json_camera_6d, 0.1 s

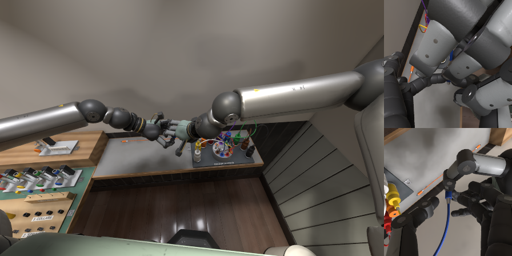R -64 32 569, -48 16 86, -80 -49 -35, 29, tips 0 -24 145, 23 41 147, 0 23 147, -23 41 147. L -80 44 593, 76 34 55, 13 75 -65, 5, tips 0 13 128, 23 -77 145, 0 -9 130, -23 -79 145. Base. Camera 1512, 0 -69 -72
{"right": {"position": [-0.064, 0.032, 0.569], "rotation": [-0.367, 0.856, -0.365, -0.799, -0.491, -0.347], "gripper": 0.029, "thumb": [0.000, -0.024, 0.145], "index": [0.023, 0.041, 0.147], "middle": [0.000, 0.023, 0.147], "ring": [-0.023, 0.041, 0.147]}, "left": {"position": [-0.080, 0.044, 0.593], "rotation": [0.633, -0.568, -0.527, 0.133, 0.750, -0.648], "gripper": 0.005, "thumb": [0.000, 0.013, 0.128], "index": [0.023, -0.077, 0.145], "middle": [0.000, -0.009, 0.130], "ring": [-0.023, -0.079, 0.145]}, "base": [0.000, 0.000, 0.000]}

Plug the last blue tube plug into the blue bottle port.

{"right": {"position": [-0.066, 0.032, 0.572], "rotation": [-0.368, 0.856, -0.364, -0.799, -0.491, -0.348], "gripper": 0.030, "thumb": [0.000, -0.024, 0.145], "index": [0.023, 0.041, 0.147], "middle": [0.000, 0.022, 0.147], "ring": [-0.023, 0.041, 0.147]}, "left": {"position": [-0.080, 0.045, 0.593], "rotation": [0.632, -0.568, -0.527, 0.133, 0.750, -0.648], "gripper": 0.000, "thumb": [0.000, 0.006, 0.124], "index": [0.023, -0.077, 0.145], "middle": [0.000, 0.004, 0.121], "ring": [-0.023, -0.078, 0.145]}, "base": [0.000, 0.000, 0.000]}
